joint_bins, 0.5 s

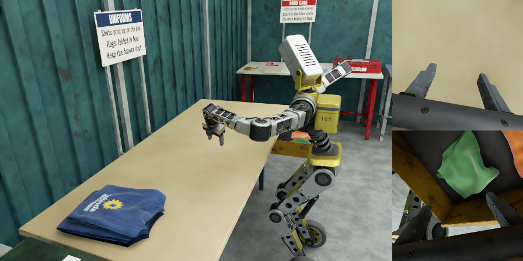R joints 60 134 -104 123 119 -61 -13, 79 -424 819, -2 46 -89, -33 -85 -42, 93. L joints 96 69 -90 95 113 -82 -84, 453 297 950, 5 -41 -91, -93 30 -19, 70. Torso joints 348. Base. Camera -102 1711 1620, 40 -84 -37, -91 -41 -5

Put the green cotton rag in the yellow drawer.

114 124 129 129 139 138 187 224 128 128 128 128 128 128 128 162 128 128 128 128
